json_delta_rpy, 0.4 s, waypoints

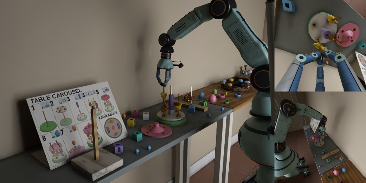R 505 -62 1007, 3 9 -100, 28 96 10, 1, tips 0 -7 146, 9 5 146, -7 3 146. Base. Camera -99 1247 1354, 50 -83 -26, -86 -51 -2

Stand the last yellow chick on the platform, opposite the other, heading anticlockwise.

{"arm": {"position": {"x": 0.7, "y": -0.2, "z": -21.8}, "rotation": {"roll": 0.5, "pitch": 0.1, "yaw": 1.0}, "thumb": {"thumb_x": 0.0, "thumb_y": 8.2, "thumb_z": -4.3}, "index": {"index_x": -12.5, "index_y": -6.8, "index_z": -7.6}, "middle": {"middle_x": 12.0, "middle_y": -4.0, "middle_z": -7.0}}}
